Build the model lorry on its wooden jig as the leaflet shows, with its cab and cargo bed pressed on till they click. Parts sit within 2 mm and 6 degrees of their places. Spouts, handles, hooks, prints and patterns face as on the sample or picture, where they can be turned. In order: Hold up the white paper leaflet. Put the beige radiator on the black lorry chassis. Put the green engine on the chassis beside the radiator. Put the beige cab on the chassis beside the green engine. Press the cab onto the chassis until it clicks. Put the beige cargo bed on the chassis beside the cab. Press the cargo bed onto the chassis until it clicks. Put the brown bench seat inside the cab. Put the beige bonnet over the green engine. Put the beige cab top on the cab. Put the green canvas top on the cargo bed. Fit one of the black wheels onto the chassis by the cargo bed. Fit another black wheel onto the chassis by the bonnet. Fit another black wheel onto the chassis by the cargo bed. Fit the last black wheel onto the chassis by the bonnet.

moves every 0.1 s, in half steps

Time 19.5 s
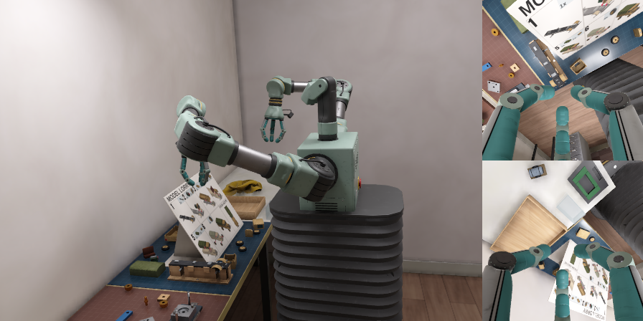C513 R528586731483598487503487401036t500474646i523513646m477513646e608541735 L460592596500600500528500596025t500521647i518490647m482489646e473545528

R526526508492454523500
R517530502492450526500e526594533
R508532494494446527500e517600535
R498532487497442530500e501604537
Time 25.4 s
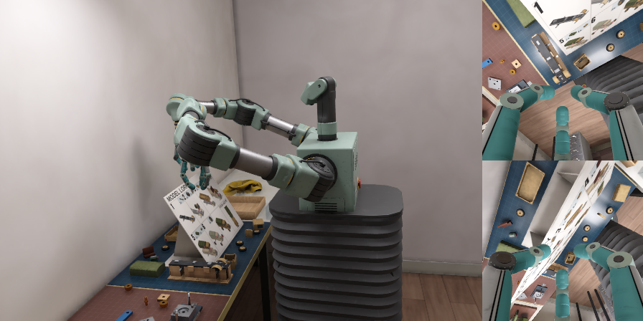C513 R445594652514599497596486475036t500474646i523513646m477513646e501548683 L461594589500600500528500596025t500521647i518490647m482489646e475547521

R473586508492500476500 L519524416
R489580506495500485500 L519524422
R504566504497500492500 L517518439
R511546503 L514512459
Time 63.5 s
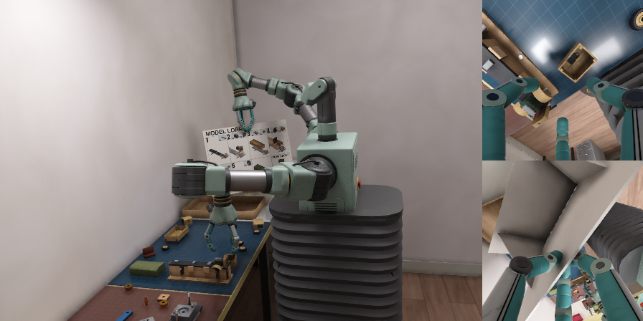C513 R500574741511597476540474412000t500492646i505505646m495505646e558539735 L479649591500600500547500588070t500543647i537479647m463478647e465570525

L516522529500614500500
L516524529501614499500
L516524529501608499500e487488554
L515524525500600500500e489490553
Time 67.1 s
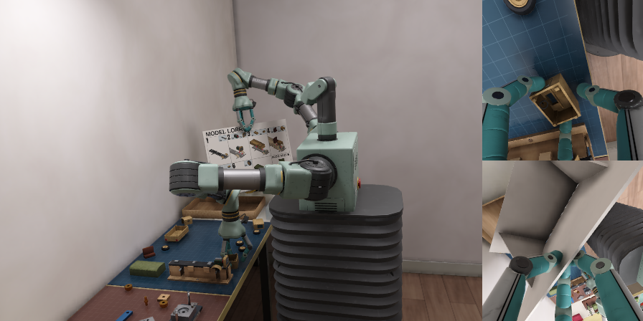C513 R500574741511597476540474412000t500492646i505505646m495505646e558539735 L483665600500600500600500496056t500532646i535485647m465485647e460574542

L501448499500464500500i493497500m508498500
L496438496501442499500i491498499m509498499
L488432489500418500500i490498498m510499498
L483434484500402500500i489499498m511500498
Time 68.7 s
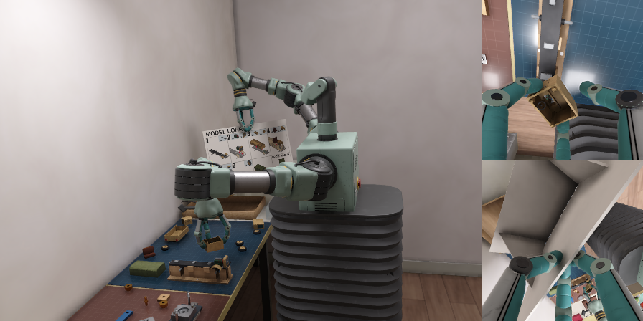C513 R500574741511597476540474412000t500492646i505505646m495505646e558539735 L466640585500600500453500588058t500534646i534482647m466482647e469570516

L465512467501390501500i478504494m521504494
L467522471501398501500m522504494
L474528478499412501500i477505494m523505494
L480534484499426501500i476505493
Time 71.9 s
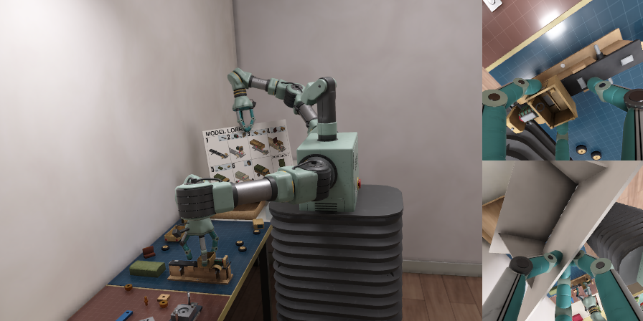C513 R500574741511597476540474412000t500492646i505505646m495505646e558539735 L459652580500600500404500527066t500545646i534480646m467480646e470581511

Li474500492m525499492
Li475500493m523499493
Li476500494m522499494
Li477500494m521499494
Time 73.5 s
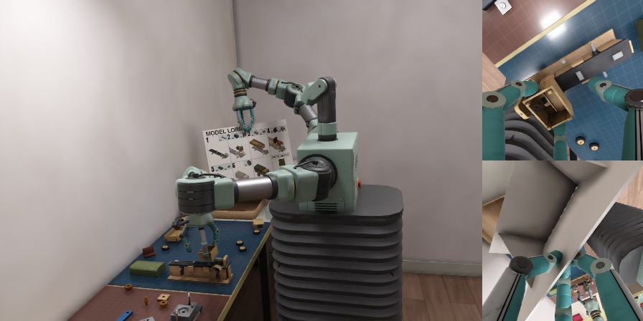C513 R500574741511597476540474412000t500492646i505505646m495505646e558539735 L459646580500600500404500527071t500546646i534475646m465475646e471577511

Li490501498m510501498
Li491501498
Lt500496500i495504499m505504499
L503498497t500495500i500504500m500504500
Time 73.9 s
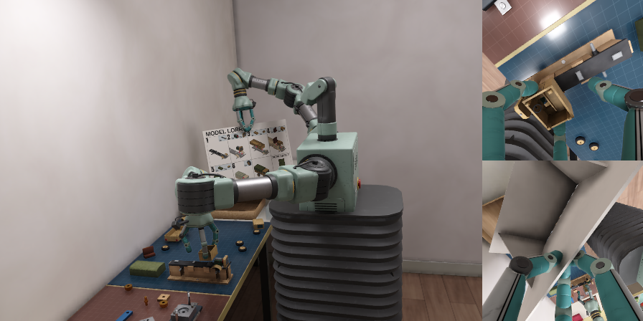C513 R500574741511597476540474412000t500492646i505505646m495505646e558539735 L459646580500600500404500527070t500545646i535476646m465475646e471577511

Li501503500m498504500
Lt500495500i501502500
Lt500496500
Lt500495500
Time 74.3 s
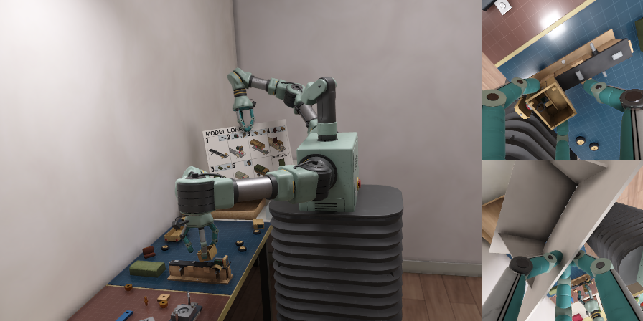C513 R500574741511597476540474412000t500492646i505505646m495505646e558539735 L459646580500600500404500527066t500539646i536479646m463479647e471577511

Lt500496500
Lt500496500
Lt500496500
Lt500496500
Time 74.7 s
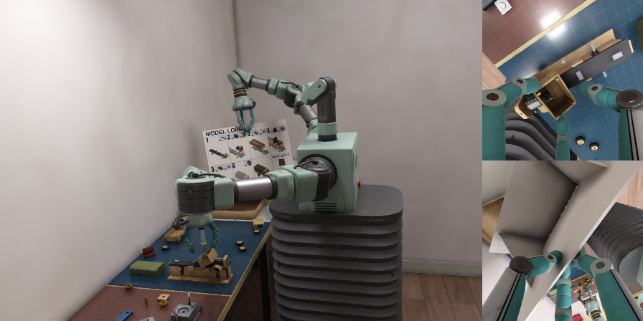C513 R500574741511597476540474412000t500492646i505505646m495505646e558539735 L459646580500600500404500527062t500534646i536479646m463479647e471577511

Lt500496500
Lt500496500
Lt500496500
Lt500496500
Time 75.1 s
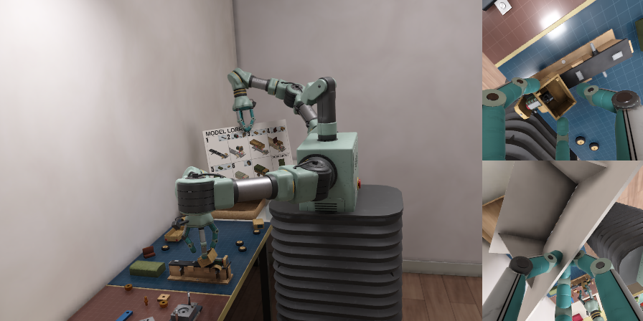C513 R500574741511597476540474412000t500492646i505505646m495505646e558539735 L459646580500600500404500527059t500528646i536479646m463479647e471577511

Lt500496500
Lt500496500
Lt500496500
Lt500496500
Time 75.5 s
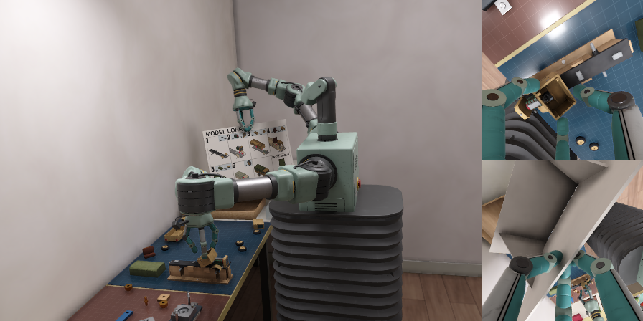C513 R500574741511597476540474412000t500492646i505505646m495505646e558539735 L459646580500600500404500527055t500523646i536479646m463479647e471577511

Lt500496500
Lt500496500
Lt500496500
Lt500496500
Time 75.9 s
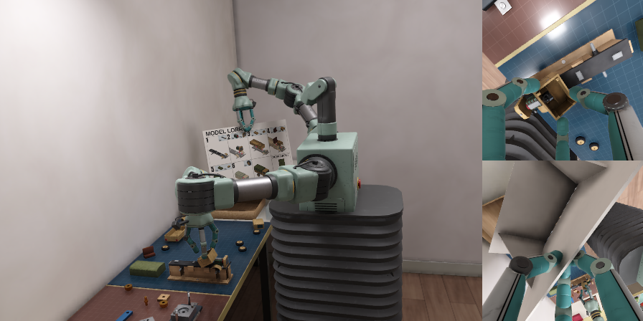C513 R500574741511597476540474412000t500492646i505505646m495505646e558539735 L459646580500600500404500527052t500518646i536479646m463479647e471577511

Lt500496500
Lt500496500
Lt500496500
Lt500496500
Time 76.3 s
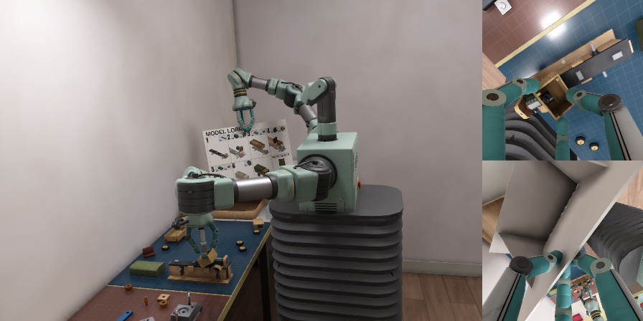C513 R500574741511597476540474412000t500492646i505505646m495505646e558539735 L459646580500600500404500527049t500514646i536479646m463479647e471577511

Lt500496500
Lt500496500
Lt500496500
Lt500495500
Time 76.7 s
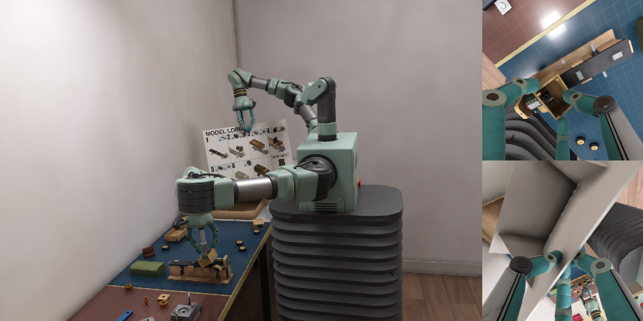C513 R500574741511597476540474412000t500492646i505505646m495505646e558539735 L459646580500600500404500527046t500509646i536479646m463479647e471577511

Lt500495500
Lt500495498i492505499m508505499
Lt500498500i497501500m503501500
Li496502500m504502500
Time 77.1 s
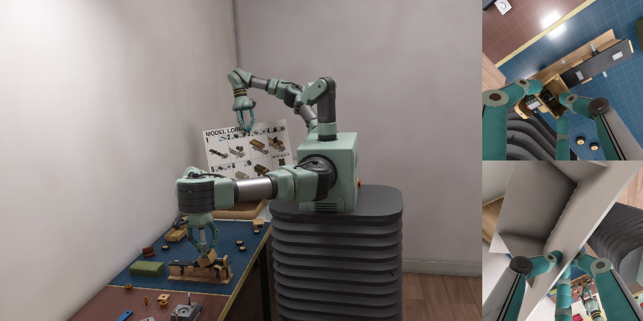C513 R500574741511597476540474412000t500492646i505505646m495505646e558539735 L459646580500600500404500527036t500503646i532482646m467481646e471577511

Lt500501501i496502500m498499500
Lm498499500
Li496502500
Li497502500
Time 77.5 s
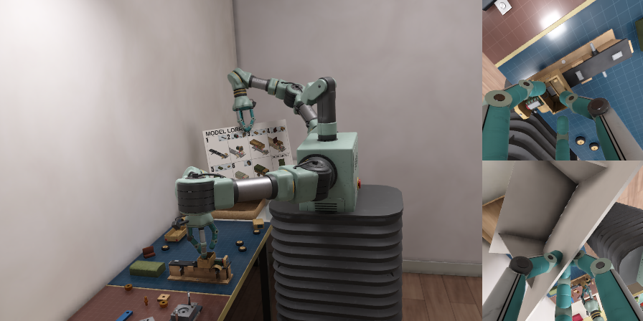C513 R500574741511597476540474412000t500492646i505505646m495505646e558539735 L459646580500600500404500527035t500504647i528484646m465480646e471577511

Li497502500
Li497502500
Li497502500
Li497502500
Li497502500
Li497502500
Li497502500
Li497502500
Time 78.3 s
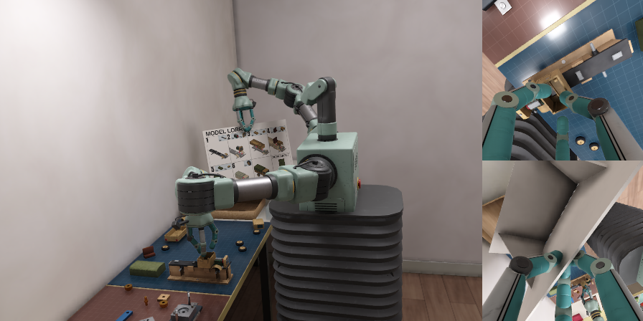C513 R500574741511597476540474412000t500492646i505505646m495505646e558539735 L459646580500600500404500527029t500504647i521488646m465480646e471577511

Li497502500
Li497502500
Li497502500
Li497502500
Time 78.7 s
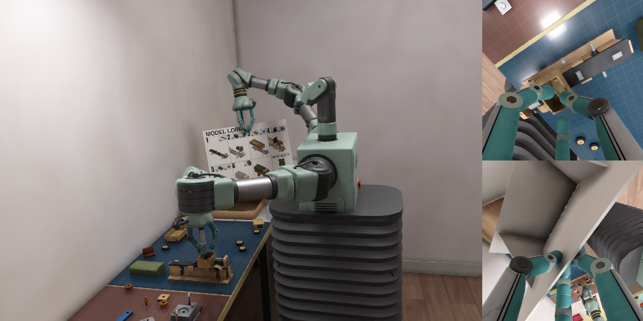C513 R500574741511597476540474412000t500492646i505505646m495505646e558539735 L459646580500600500404500527027t500504647i518490646m465480646e471577511

L503498497i497502500
L504498496i496502500
hold
L507498496i496502500
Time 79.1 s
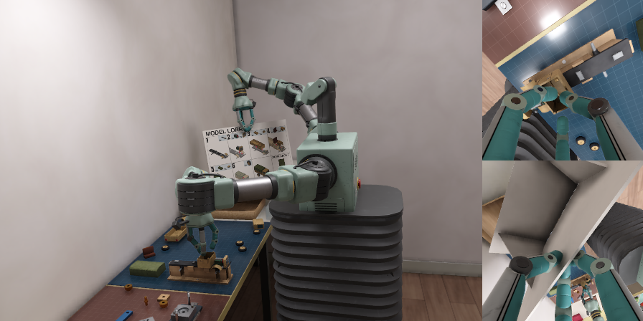C513 R500574741511597476540474412000t500492646i505505646m495505646e558539735 L459646580500600500404500527024t500504647i514492646m465480646e471577510

L507498496i496502500
L510500495500498500500
L510500495i496502500
L510500495i496502500
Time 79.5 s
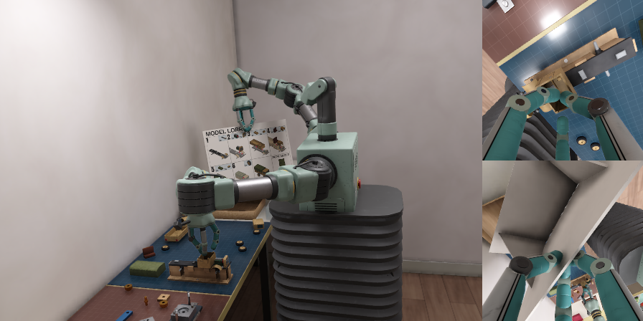C513 R500574741511597476540474412000t500492646i505505646m495505646e558539735 L460646579500600500403500526021t500504647i510494647m465480646e471577510

L508498494i496502500
L508498494i495503500
L508498494i495503500
L508498494t500497498i495503497m503502499
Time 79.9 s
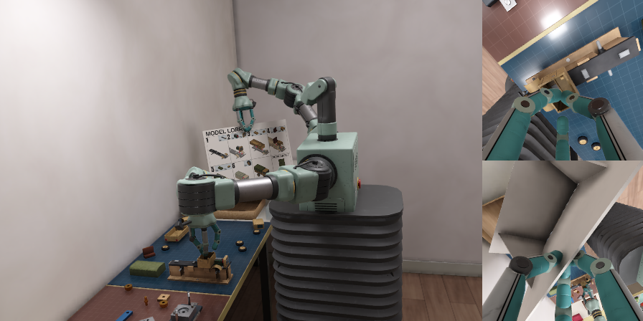C513 R500574741511597476540474412000t500492646i505505646m495505646e558539735 L461646579500600500403500526020t500505647i508495648m465480646e471577510

L507500496t500495498i494503496m505503499
L507500496t500499500i495503499m502501501
L507500496i496503499m503501501
Lm503502501
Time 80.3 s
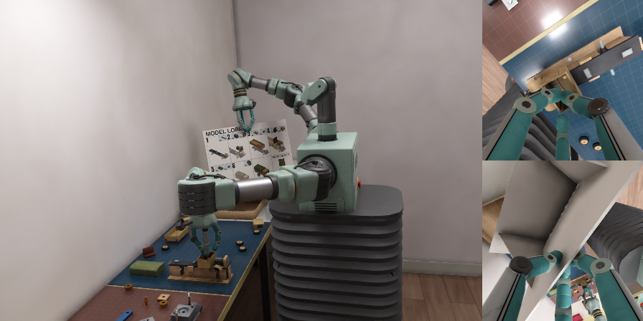C513 R500574741511597476540474412000t500492646i505505646m495505646e558539735 L462646578500600500403500526017t500505648i508495648m469482647e472578509

L506498497m504502500
Lm504503500
Lm504503500
L503506497m504502500
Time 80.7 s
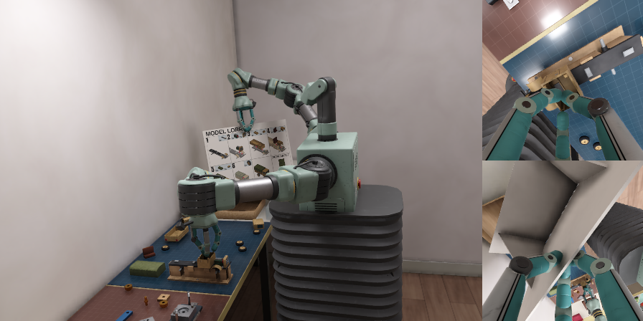C513 R500574741511597476540474412000t500492646i505505646m495505646e558539735 L463646578500600500403500526014t500506648i508496648m473485647e472578509

L503514497t500496498i494503497m502501499
L503522497t500495497i492505495m504502498
L501526496i493504496
L500532494
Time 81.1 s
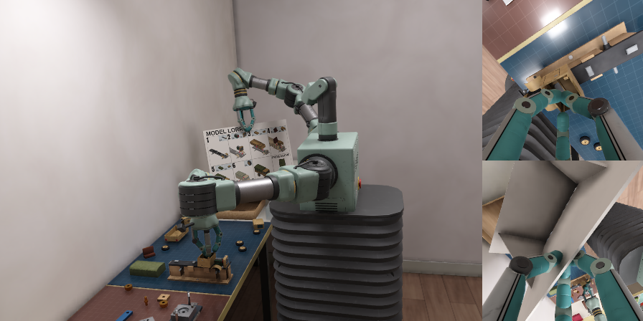C513 R500574741511597476540474412000t500492646i505505646m495505646e558539735 L463648579500600501403500526013t500504647i507495648m473486644e471579509

L497540492t500497498
L498546490i494504496
L497550489
L497550486t500497498
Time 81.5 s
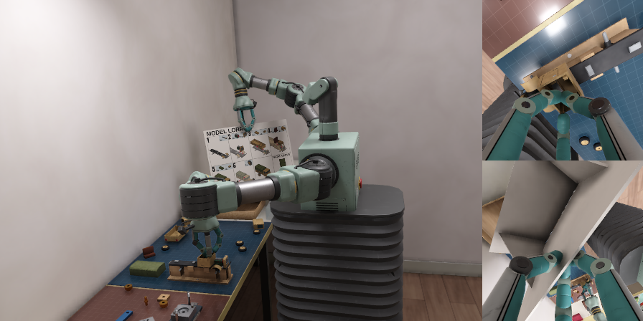C513 R500574742510597476540474412000t500492646i505505646m495505646e557539735 L464650580501600502404500526012t500505646i506495647m474487641e471581509

L495550485i495503497m503500505
L497548483t500497498
Lt500498498
L497534480i496502497
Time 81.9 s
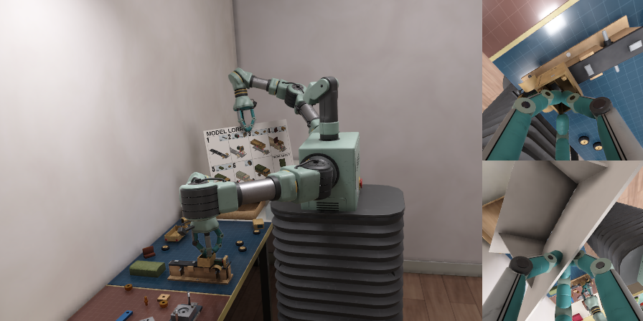C513 R500574742510597476540474412000t500492646i505505646m495505646e557539734 L463650581501600503404501526011t500506646i506495647m475486639e471581509

L497500494500500500500
Lt500502500i501499499m506503507
Lt500509500i506497500m512507505
Lt500512500i508495500m512507504
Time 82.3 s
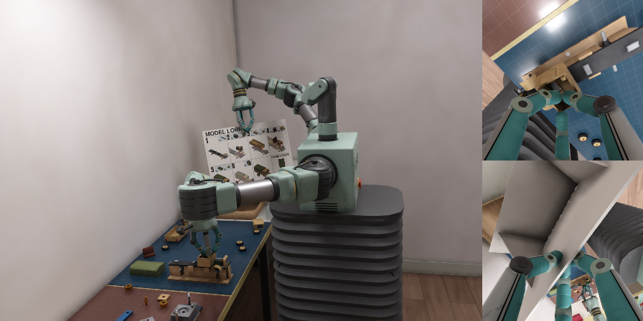C513 R499574741511597477540474412000t500492646i505505646m495505646e557539734 L463649581503600505404502526017t500511646i508493646m476485645e472581508

Lt500508500i508496501m514509502
Lt500503501i504498501m515510501
L497514492i501500500m516510499
L495512490i500501500m516510498
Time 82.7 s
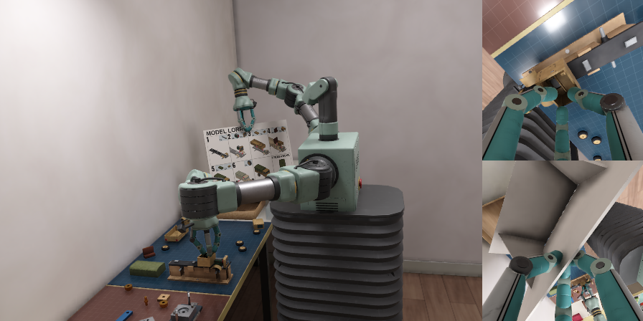C513 R500574742511597476540474412000t500492646i505505646m495505646e557539734 L464648582503600505404501527020t500516646i514491647m481488649e471580509

L495508487t500499500i499501500m516511496
L495506487m516511495
L495504485495500506500t500499500m517511494
L497500483492500506500m518510493
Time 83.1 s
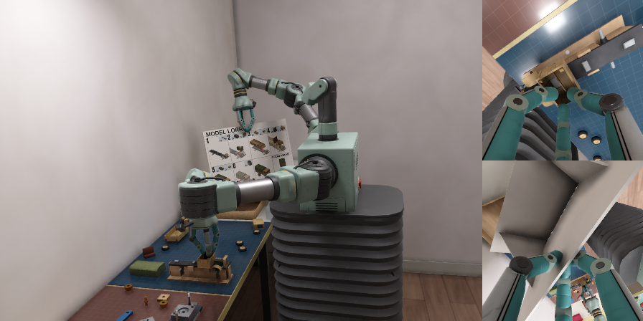C513 R500574741511597476540474412000t500492646i505505646m495505646e557539734 L463647581502600504404501527017t500515646i513492647m482492650e472580509

L497500480490498507500t500499500m518509492
L498500479489498509500m520509490
Lm522509489
Lm524509487
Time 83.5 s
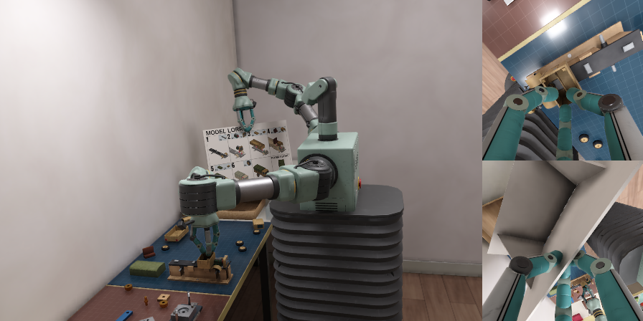C513 R500574742511597476540474412000t500492646i505505646m495505646e557539735 L464646580499600500403499526017t500514646i513492647m480493650e471578509

Lm525509487
Lm526508486
Lm526508486
Lm526507486
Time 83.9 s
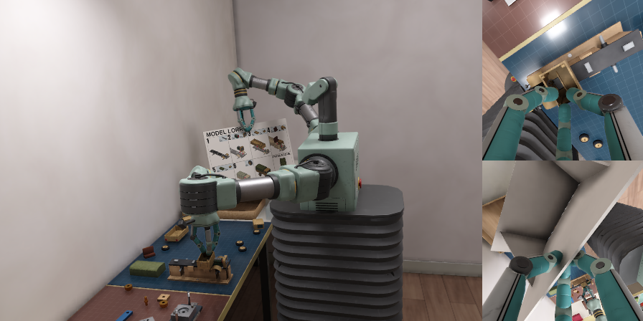C513 R500574741511597476540474412000t500492646i505505646m495505646e557539734 L464645580499600500404499526015t500514646i513492647m484494647e472578509

Lm526507486
Lm525507486
hold
Li499501500m514504493
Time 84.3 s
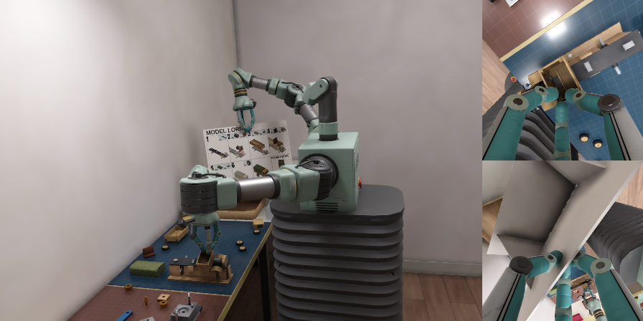C513 R500574741511597476540474412000t500492646i505505646m495505646e557539734 L464645579499600500403499526009t500513646i513492647m492494643e472578509

Lt500498499i495503497m503502499
R498494496 Lt500496498i493505496m502502500
Lm501502501
L496516493t500498499i497502498
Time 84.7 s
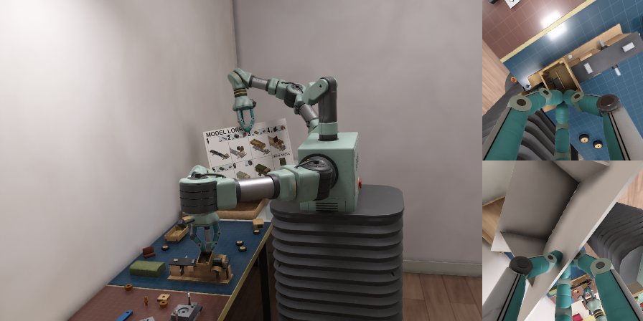C513 R500574741511597476540474412000t500492646i505505646m495505646e557539734 L463645579499600500403499526004t500509644i507496643m488493643e472577509

L497516497
L500518500i499500500
L501518501t500499500i498501500m507503499
L503516503t500498499i497502499m509504497
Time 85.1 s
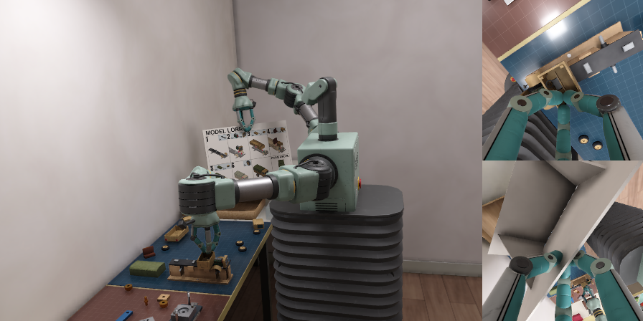C513 R500574741511597476540474412000t500492646i505505646m495505646e557539734 L464646580499600500403499526007t500509644i506496644m483493646e471578510

L503512503t500497499i496502498m513505495
L503510503t500505502i506496503m505500500
L502508504m505500501
L502508504t500505502m505500501
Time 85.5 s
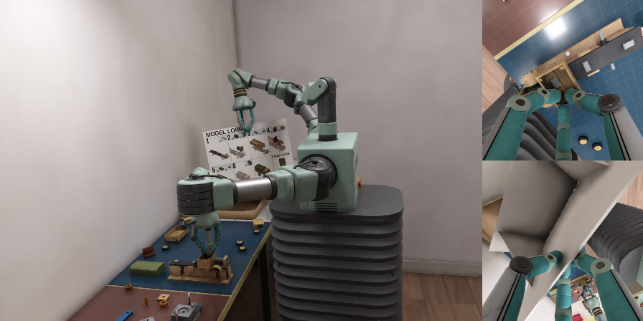C513 R500574741511597476540474412000t500492646i505505646m495505646e557539734 L464648582498600499403499526012t500513646i510493646m484493647e470579512

L504504504i503499501m507500499
Lm507500500
Lm506500499
hold
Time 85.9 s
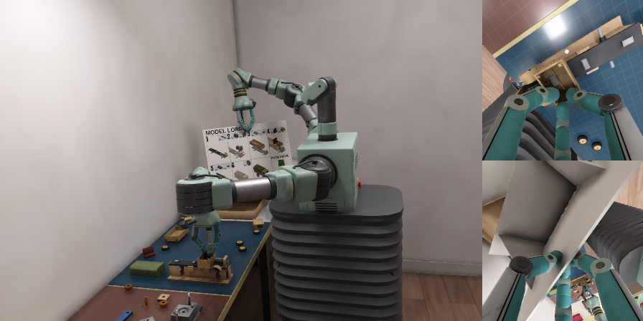C513 R500574741511597476540474412000t500492646i505505646m495505646e557539735 L464648583498600499403499526012t500514646i512493646m488493647e469579513

Lm504500499
hold
hold
Lt500500501
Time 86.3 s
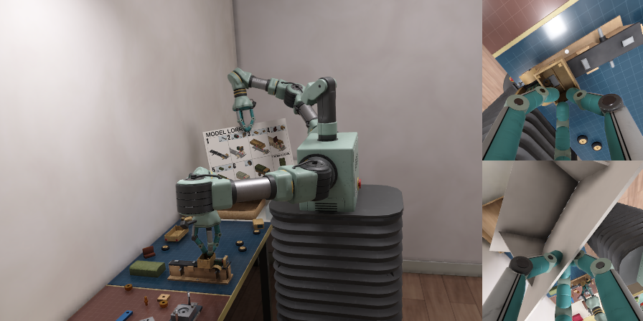C513 R500574741511597476540474412000t500492646i505505646m495505646e557539735 L464648583498600499403499526011t500514646i512493646m488493647e469579513

L501498496500500500500
Lm503499499
hold
hold
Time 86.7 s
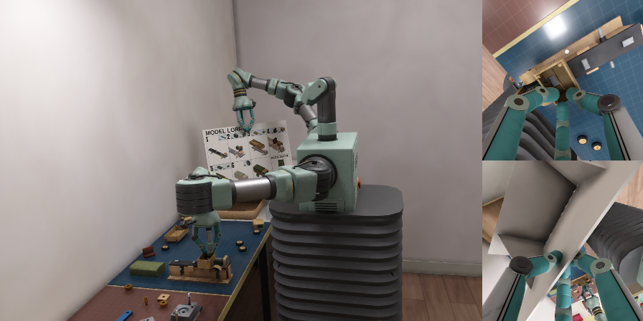C513 R499574741511597476540474412000t500492646i505505646m495505646e557539735 L464647583498600499403499525011t500514647i512493646m488494647e469579513

hold
L503482497t500501499i501499500m502498499
L503462497t500509499i508495500m493493499
L501438499t500518499i515491500m483488499
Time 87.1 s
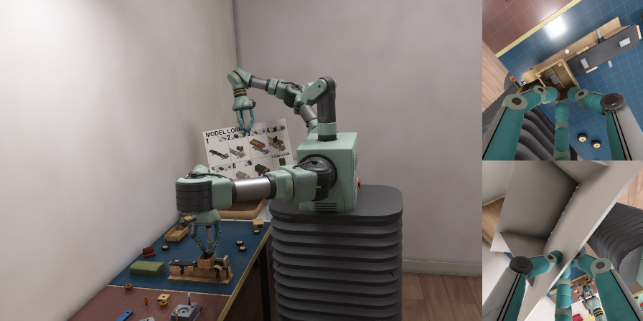C513 R500574741511597476540474412000t500492646i505505646m495505646e558539735 L464645582498600499403499526020t500519646i516491646m487490646e469578513

L501424499t500523500i521488500m476486500
L501430499t500526500i524487500m474487501
L503444497t500525500i523487500m476489501
L503464497
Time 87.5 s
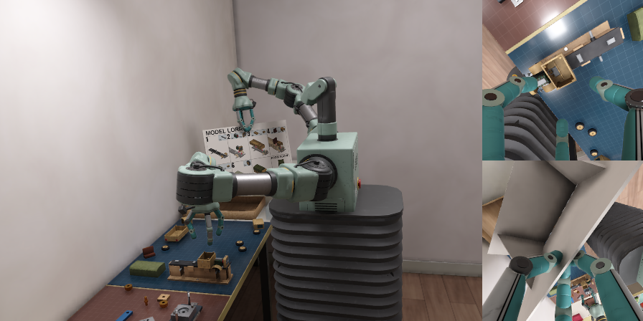C513 R500574741511597476540474412000t500492646i505505646m495505646e558539735 L464634583498600499403498526083t500551647i542476647m457475647e470572513

Lt500508500m492496500
hold
hold
hold
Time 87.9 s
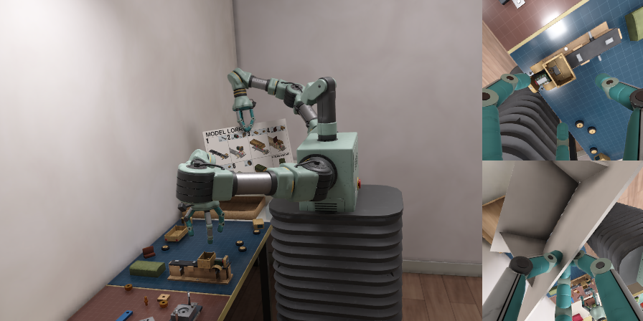C513 R500574741511597476540474412000t500492646i505505646m495505646e558539735 L464633583498600499403499526093t500555647i547473647m453473647e471570513

B500500499
B501499491
B502498477
B503496460
